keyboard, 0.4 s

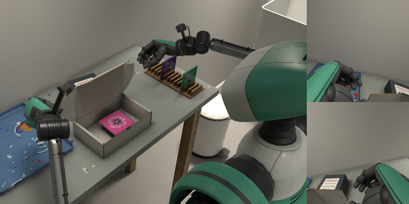R 23 703 1075, -69 64 -34, -47 -4 88, 27, tips 15 26 124, 21 68 125, 4 68 126, -13 68 122, -28 70 109. L -239 691 788, 21 61 77, 94 9 -33, 27, tips 15 -26 125, 21 -68 125, 4 -68 125, -13 -69 122, -27 -70 109. Base. Camera 1732, 5 63 77, 100 -8 0

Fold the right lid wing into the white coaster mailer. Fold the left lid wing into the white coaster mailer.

R> a36 f4 s24 k3 e1 j3 L> d22 f10 w34 i1 e1 l5
